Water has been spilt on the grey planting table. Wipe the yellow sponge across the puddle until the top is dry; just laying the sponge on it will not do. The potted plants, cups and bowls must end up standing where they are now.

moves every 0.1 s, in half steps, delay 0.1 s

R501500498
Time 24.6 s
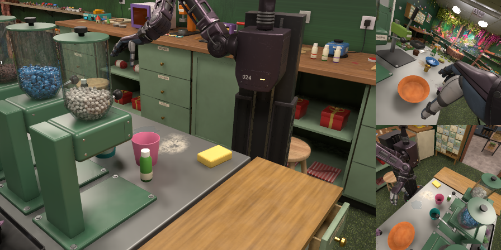C525 R441577571464593491420474553081t513490603i518589604m503590605r489590602l476588586e493508618

R501494498
R503482499e499486502
R503468499e499468502
R503454499e500456500
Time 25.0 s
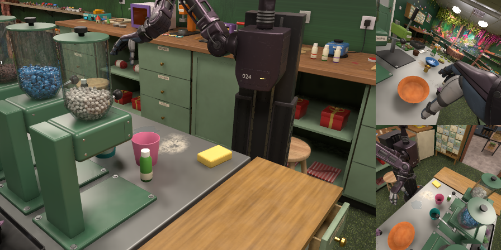C525 R441574571464593491420474553081t513490603i518589604m503590605r489590602l476588586e493507618

R501446498e503454502
R501446498e503454502
R503452499e500456500
R503456499e497458501
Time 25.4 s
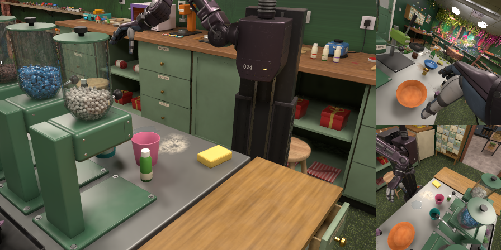C525 R441563571464593491420474553081t513490603i518589604m503590605r489590602l476588586e494495618

R501456498e497458501
R502456497e500458500
R504460498e498460499
R503462499e497460501
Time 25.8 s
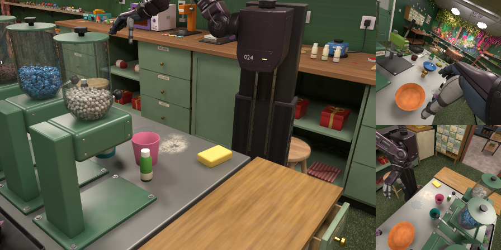C525 R441554571464593491420474553081t513490603i518589604m503590605r489590602l476588586e494486618

R501468498e492462497
R501480498e492474497
hold
hold
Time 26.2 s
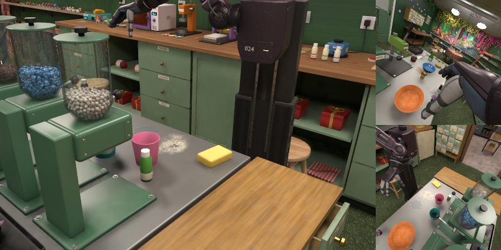C525 R441549571464593491420474553081t513490603i518589604m503590605r489590602l476588586e493481618

hold
hold
hold
Re493508507
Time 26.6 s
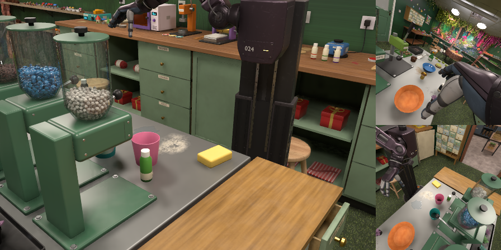C525 R441550571464593491420474553081t513490603i518589604m503590605r489590602l476588586e493481618

Re484520518
Re480524521
R501508503502498497500
R499522509503494492500
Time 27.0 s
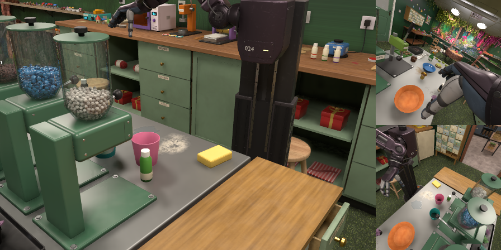C525 R441550571465593491419474553081t513490603i518589604m503590605r489590602l476588586e490484621

R499544513505486484500
R497564517507480478500
R500578514509474475500
R506584509510468473500
